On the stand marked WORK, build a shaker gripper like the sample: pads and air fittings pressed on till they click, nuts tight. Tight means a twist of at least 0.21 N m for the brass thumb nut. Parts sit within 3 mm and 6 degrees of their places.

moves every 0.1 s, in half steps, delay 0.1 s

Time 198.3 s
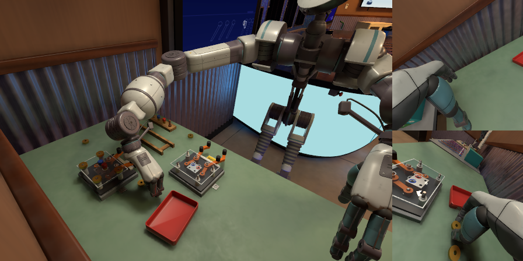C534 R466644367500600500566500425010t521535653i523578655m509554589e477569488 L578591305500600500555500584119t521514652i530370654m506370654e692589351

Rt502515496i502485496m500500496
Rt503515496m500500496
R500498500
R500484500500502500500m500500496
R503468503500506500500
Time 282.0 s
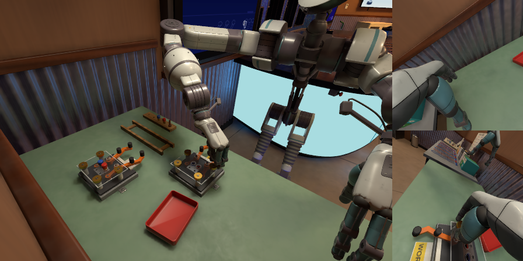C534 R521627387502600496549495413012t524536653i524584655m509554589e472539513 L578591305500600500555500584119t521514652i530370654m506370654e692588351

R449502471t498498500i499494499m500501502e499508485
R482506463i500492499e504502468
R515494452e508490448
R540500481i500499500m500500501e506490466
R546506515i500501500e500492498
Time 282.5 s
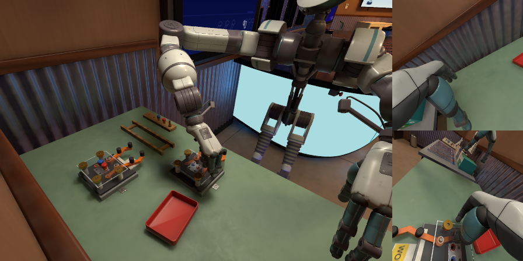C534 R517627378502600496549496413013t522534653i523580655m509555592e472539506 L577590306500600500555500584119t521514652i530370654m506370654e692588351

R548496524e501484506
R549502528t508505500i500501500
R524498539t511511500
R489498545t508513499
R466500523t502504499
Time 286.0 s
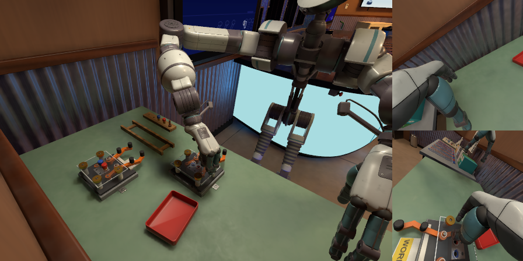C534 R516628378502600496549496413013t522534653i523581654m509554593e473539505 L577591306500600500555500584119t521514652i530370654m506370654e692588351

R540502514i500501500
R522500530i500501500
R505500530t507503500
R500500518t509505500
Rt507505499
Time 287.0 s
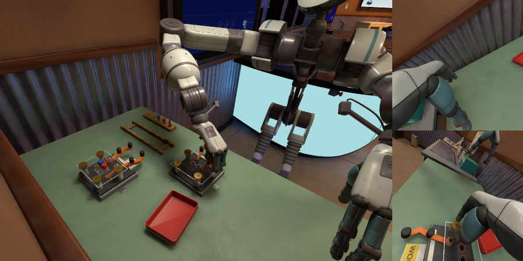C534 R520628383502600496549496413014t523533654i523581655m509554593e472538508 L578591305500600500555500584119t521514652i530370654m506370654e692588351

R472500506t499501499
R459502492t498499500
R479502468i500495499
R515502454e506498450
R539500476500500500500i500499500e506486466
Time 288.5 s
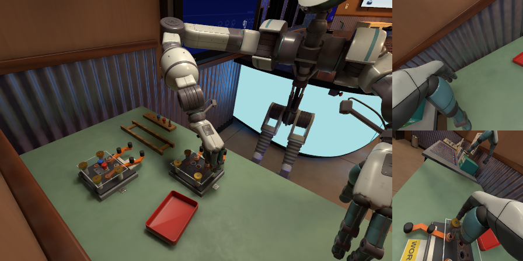C534 R515628383502600496549496413014t522535653i523584655m509554593e472538510 L578591305500600500555500584119t521514652i530370654m506370654e692588352

R515500454
R538498478i500499500e504488466
R545500511i500501500e501480496
R549500526e501482506
R549498528t509503501e500486508
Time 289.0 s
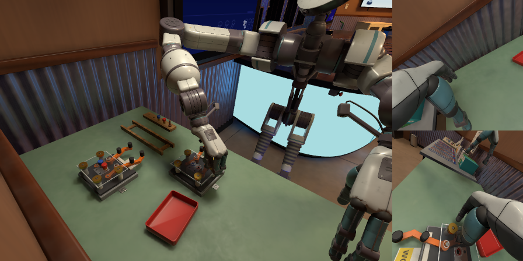C534 R522628381502600496549496413022t512525653i523582655m509554593e473536505 L577591305500600500555500584119t521514652i530370654m506370654e692589351

R525502541t512510500e498494526
R491500545t509512499e494504550
R466498521t504506499e496508536
R457506492t499500500e497516505
R451502474t497498500e500512492
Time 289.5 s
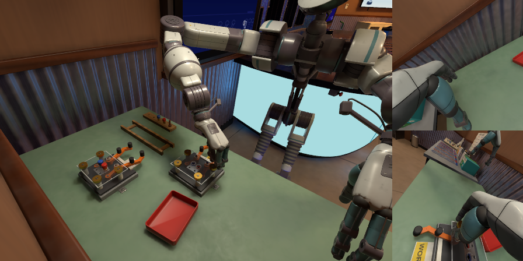C534 R521628387502600496549495413014t525536653i523587656m509554593e472537511 L578591306500600500555500584119t521514652i530370654m506370654e692589351

R447500471t497498500i499495499e500512490
R476500461i500492499e503502470
R516506457t498498500e506498448
R539496476t499499500i500499500e506486466
R545498511i500501500e503484497
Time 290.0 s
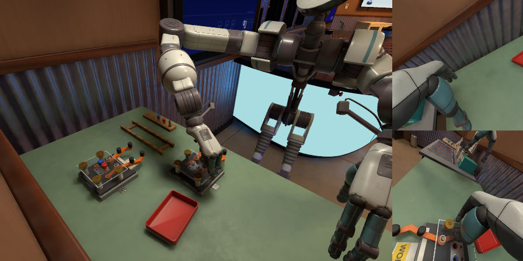C534 R518628378502600496549496413014t520533653i523581655m509554593e473537504 L577590305500600500555500584119t521514652i530370654m506370654e692589351

R549502528t502501500e500486508
R548500530t509503501e501486506
R523500540t513510500e498492526
R489498545t510512499
R466502521t502504499
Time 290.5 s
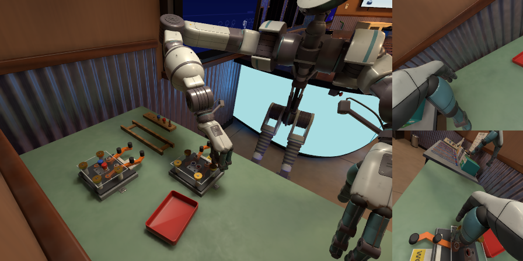C534 R524628387502600496549496413013t524535653i523582655m509554593e472534510 L578591305500600500555500584119t521514652i530370654m506370654e692589351

R458502488t498500500
R451500474t497498500
R449502473
R478504464i500492499e504500468
R515500454e509488447
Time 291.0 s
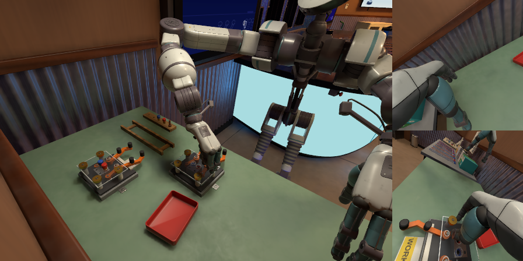C534 R514629383502600496549496413013t522535653i523583655m509554593e472538510 L578591305500600500555500584119t521514652i530370654m506370654e692589351

R539496476i500499500
R545498511i500501500
R549502528
R550502530
R525502541t512510500e498490524
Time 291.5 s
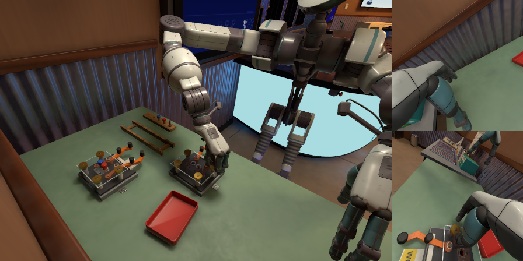C534 R524628383502600496549496413022t517526654i523581655m509554593e473534505 L577591306500600500555500584119t521514652i530370654m506370654e692588351

R489498545t508512499
R466500521t502504500
R456500487t499500500
R451502474t498498500
R449504473t498498500e500508490
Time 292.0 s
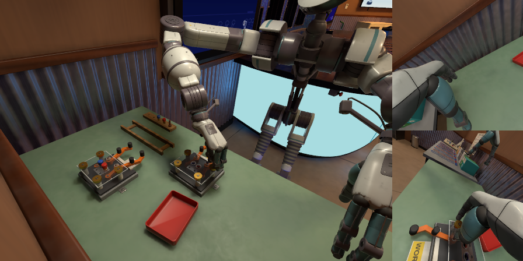C534 R518628385502600496549495413015t523536653i523588656m509554593e472536510 L578591305500600500555500584119t521514652i530370654m506370654e692588351

R478504464t498498500i500493499e503498470
R515500454e506494448
R540500479i500499500e507488463
R540498512
R522498528i500501500
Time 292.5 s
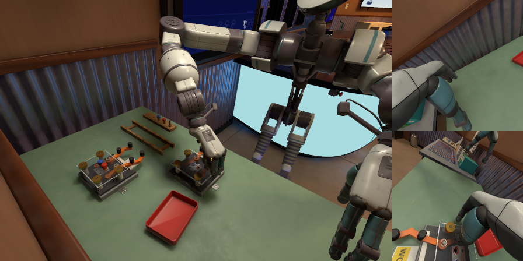C534 R520628379502600496549496413017t515531653i523581655m509554593e473534504 L578590305500600500555500584119t521514652i530370654m506370654e692588351

R505502530t507504500
R498498518t509506500
Rt506505500
Rt502502500
Rt500501500
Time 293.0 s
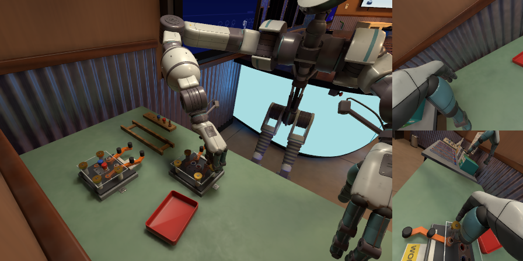C534 R520628383502600496549495413014t523534653i523582655m509554593e473535508 L578591306500600500555500584119t521514652i530370654m506370654e692588351

Rt499501500
R496500509
R489500514t499502499
R470500505t499501500
R459502490t499500500i500496500
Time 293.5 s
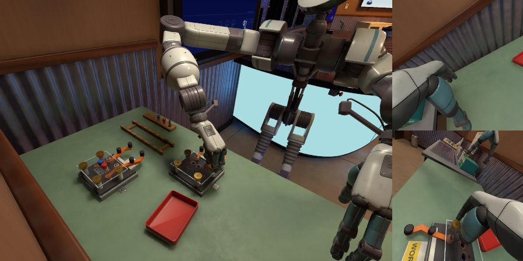C534 R518628384502600496549495413014t522536653i523587656m509554593e472536510 L578591305500600500555500584119t521514652i530370654m506370654e692588351

R479504468t499498500i500494499e503502472
R515504454e506494448
R539500476i500500499e507484463
R545498511500500500500i500501500
R547498528
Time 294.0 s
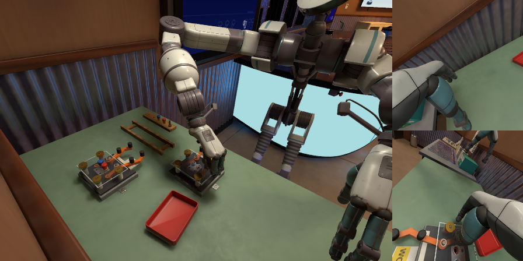C534 R520628379502600496549496413017t515530653i523581654m509554593e473534504 L578591305500600500555500584119t521514652i530370654m506370654e692588351

R548500532t508504500
R523498540t511510500
R489498545t508511499e494500552
R466500521t501503500e496504534
R458502488t498500500e500510502
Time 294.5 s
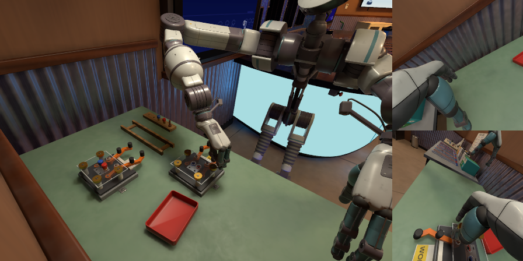C534 R523628388502600496549495413012t524536653i523582655m509554593e472533510 L578591305500600500555500584119t521514652i530370654m506370654e692589351

R451504474e498516491
R449506473t498499500e498516489
R480510464i499495499e504506468
R514496452t499499500i500494499
R540502481i500499500
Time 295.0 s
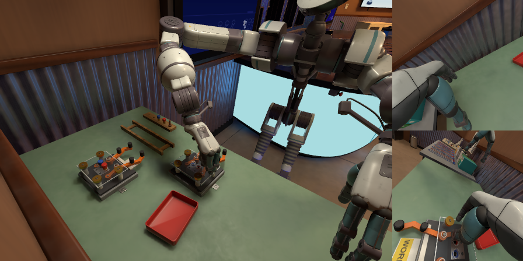C534 R516627378503600496549495413013t521535653i523581655m509554593e473535505 L577590305500600500555500584119t521514652i530370654m506370654e692587351

R546508515
R545498525
R549500528t508503500e501482504
R525500541t512509500e498488524
R491498545t510511499e495498548
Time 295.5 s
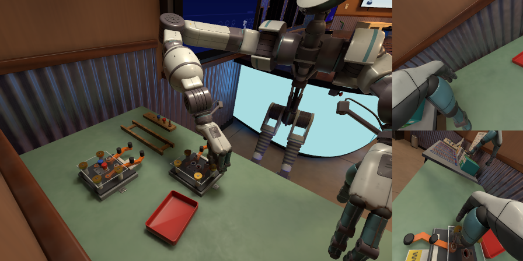C534 R525628385502600496549495413016t521532653i523582655m509554593e473532507 L577591306500600500555500584119t521514652i530370654m506370654e692589351

R466498521t503504500e496508534
R457502490t498500500
R451504474
R447508473
R476512461t499499500
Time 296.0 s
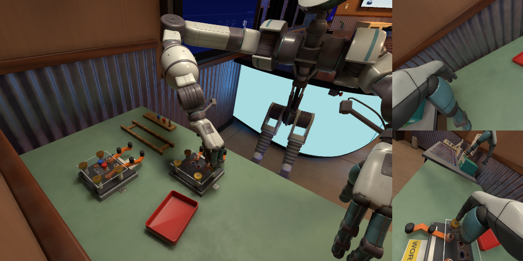C534 R515627384503600496549495413014t522535653i523584655m509554593e472536510 L578591305500600500555500584119t521514652i530370654m506370654e692588351

R514506452i500497500e507492444
R539500476i500499500
R540498512
R522498530
R505500532t507503500
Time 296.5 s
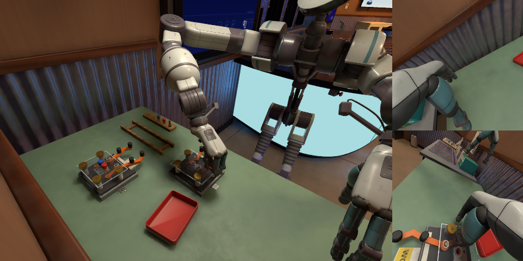C534 R520628380502600496549496413017t514530653i523582655m509554593e473534504 L578591305500600500555500584119t521514652i530370654m506370654e692589351

R500500518t509505500
Rt505504500
Rt501501500
Rt499501500
Rt499500500i500501500
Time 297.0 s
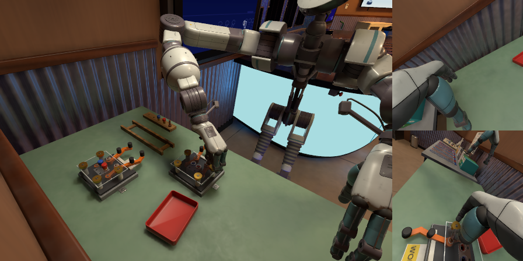C534 R520628383503600496549495413015t523533654i523582655m509554593e473534507 L578591305500600500555500584119t521514652i530370654m506370654e692589351

R500498502t499496500i500505500
Rt499495499i499506500
hold
R499498498
R498484500
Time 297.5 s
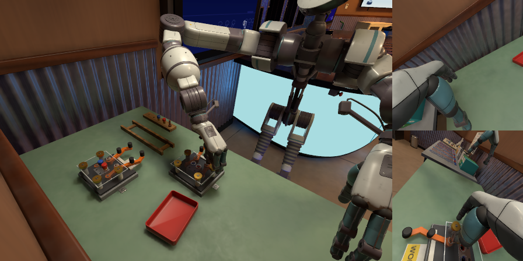C534 R520628383503600496549495413022t522528653i522587655m509554593e473534507 L578591305500600500555500584119t521514652i530370654m506370654e692589351

R497468503e502480511
R486454523500502500500
R472452547502504500500
R455470578502508500500
R440488599502510500500e499512619
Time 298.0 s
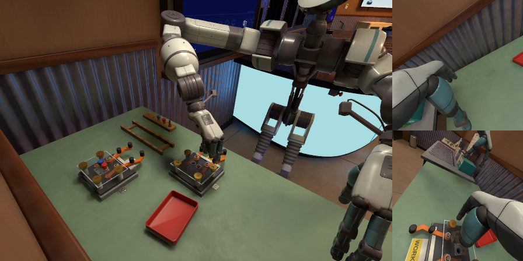C534 R516618390502600496547496412022t521528653i522588655m509554593e472531515 L578591305500600500555500584119t521514652i530370654m506370654e692588351

R433502609502510500500e505520627
R435506610502510500500e512538630
R435504608502510500500e520552632
R433506609502508500500e528550626
R431506609504508501500e535542619
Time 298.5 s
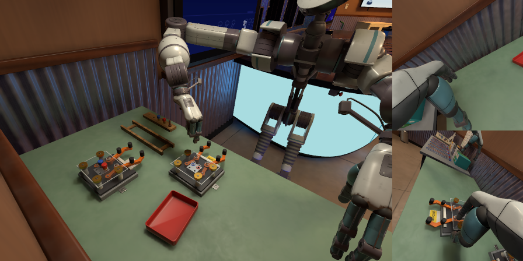C534 R496619422501600496537496407022t521528653i522588655m509554593e476542557 L578591305500600500555500584119t521514652i530370654m506370654e692589351

R433506609504508501500
R433506609504508501500
R433508609504510501500
R433504608502510500500
R433506608502508500500e558540586
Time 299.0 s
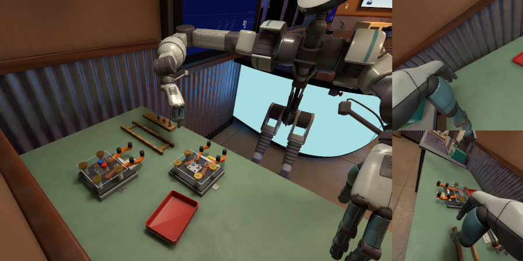C534 R478620452500600498529498404022t521528653i522588655m509554593e490552586 L578591305500600500555500584119t521514652i530370654m506370654e692589351

R432506605504510501500e555544573
R435508602504512499500
R441518591504510499500
R453528575504506501500
R469532546
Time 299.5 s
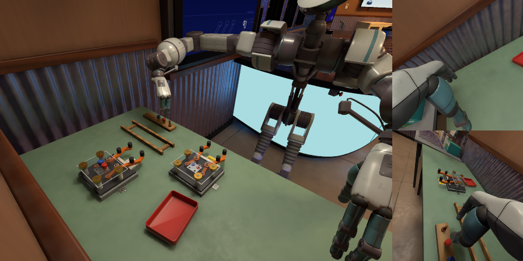C534 R464623476500600499521499402022t521528653i522588655m509554593e501560601 L578591306500600500555500584119t521514652i530370654m506370654e692589351

R484532523502502500500
R494522507
hold
hold
hold
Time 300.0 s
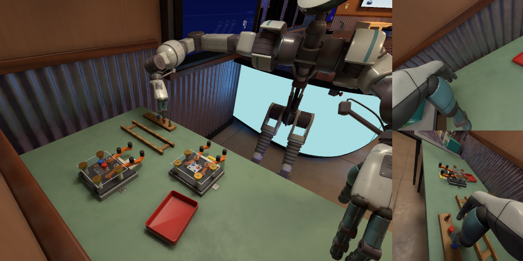C534 R461629480500600500520500402022t521528653i522588655m509554593e504561603 L578591305500600500555500584119t521514652i530370654m506370654e692589351

hold
R500510500
R498522500e500506500
R498532500
R500536500500500502500
R500530500
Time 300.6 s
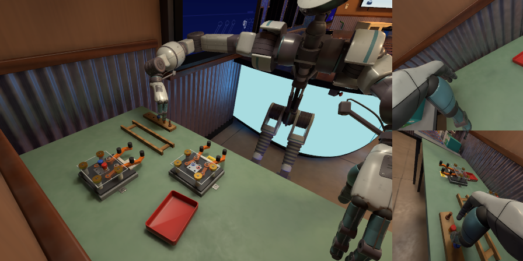C534 R460633480500600500520500402022t521528653i522588655m509554593e503561603 L578591305500600500555500584119t521514652i530370654m506370654e692589351

R502522500
R500510500
hold
hold
hold
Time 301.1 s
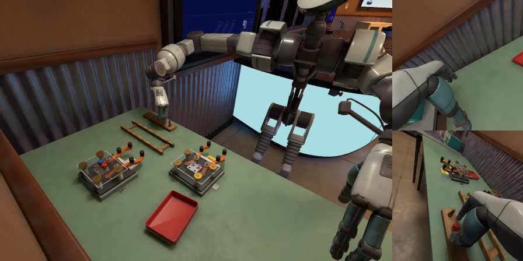C534 R460638480499600500520500402022t521528653i522588655m509554593e503561603 L578591305500600500555500584119t521514652i530370654m506370654e692589351

Rt500503501i501495500
Rt500504501i501494500
Rt500504500i501494500
Rt500505500i501494500
Rt500505500i501494500
Ri501494500
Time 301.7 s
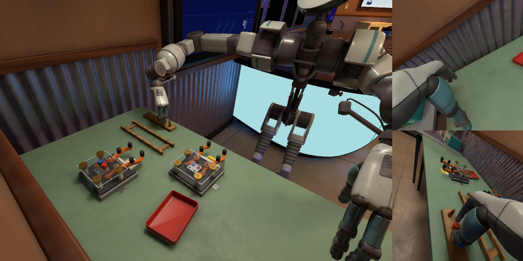C534 R460638480499600500520500402013t522533653i524580655m509554593e503561603 L578591305500600500555500584119t521514652i530370654m506370654e692589351

Rt500505500i500494500
Rt500505500i500494500
Rt499505500i500494500
Rt500505498i501494498
Rt501514496i502486495m500500497
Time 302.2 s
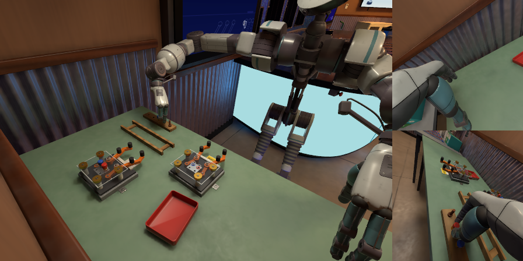C534 R460637480499600500520500402005t521538654i524573656m509554593e503561603 L578591305500600500555500584119t521514652i530370654m506370654e692589351

Rt503522492i504479491m500499496
Rt502523492i504478491m500500496
Rt502524492i504477491m500500496
Rm500500496
Rm500500496
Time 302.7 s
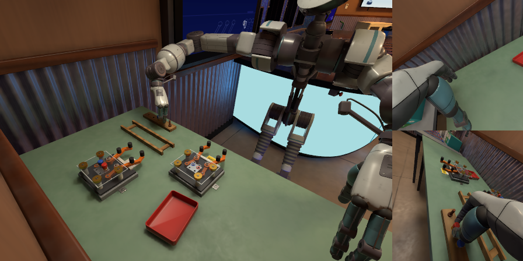C534 R460638480499600500520500402003t521540653i524572655m509554587e503561603 L578591305500600500555500584119t521514652i530370654m506370654e692589351

Rm500500496
R500492500
R500478500t503523493m500500496
R504458491
R512438476500498500500e494500492
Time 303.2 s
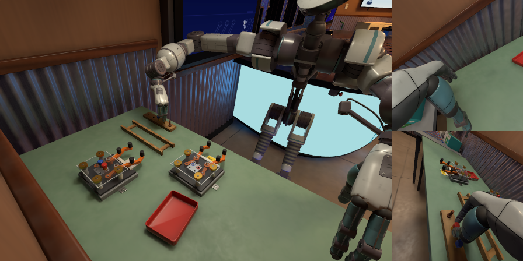C534 R461633480499600500520500402003t521540653i524572655m509554581e503561603 L578591305500600500555500584119t521514652i530370654m506370654e692589351

R524438450500494500500m500501498e477490476
R538456419500490500500e456478451
R549478397502490499500
R552482387500492500500
R555492390500492500500
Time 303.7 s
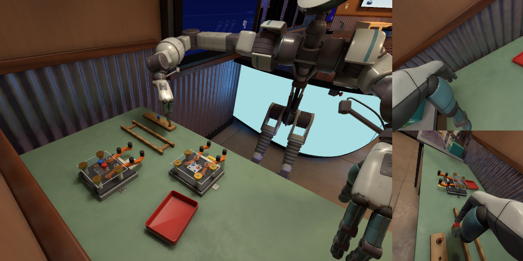C534 R471622458499600500527501404004t521540653i524572655m509555579e492554589 L578591305500600500555500584119t521514652i530370654m506370654e692589351

R556488392498492500500
R556488392498494500500
R555488392498494500500
R553488391498492500500e456454391
R553488389498492500500e463454386
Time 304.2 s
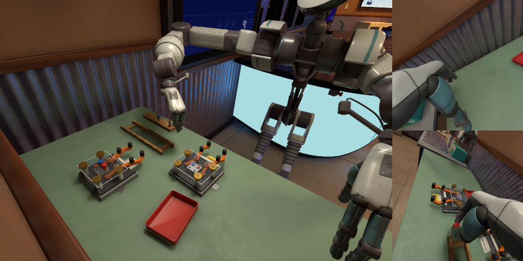C534 R486619428500600500534501406004t521540653i524572655m509555579e478543562 L578591305500600500555500584119t521514652i530370654m506370654e692589351

R553486389498492500500e470460384
R555490392500492500500e476466383
R553488391498492500500e483468381
R553492391498492500500e490474378
R548502400500492502500e495482390
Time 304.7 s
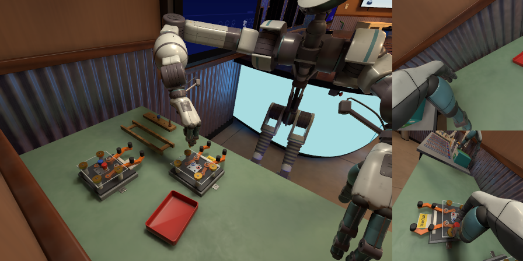C534 R500616399500600501541501409004t521540653i524572655m509555579e472533529 L578591306500600500555499584119t521514652i530370654m506370654e692589351

R541510415498494501500e500494403
R527526445498496500500e501504434
R511536478498498500500e500514467
R499528498e499508496
Rt504523493
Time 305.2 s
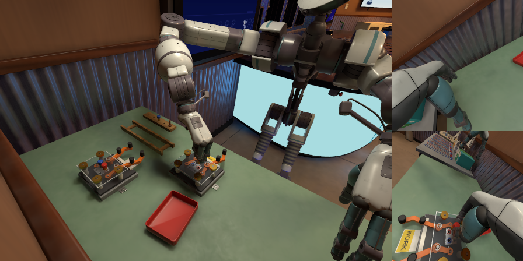C534 R507622386499600501544501410004t521540653i524572655m509555579e472534513 L578591305500600501555499584119t521514652i530370654m506370654e692589351

hold
hold
R500502498
hold
hold
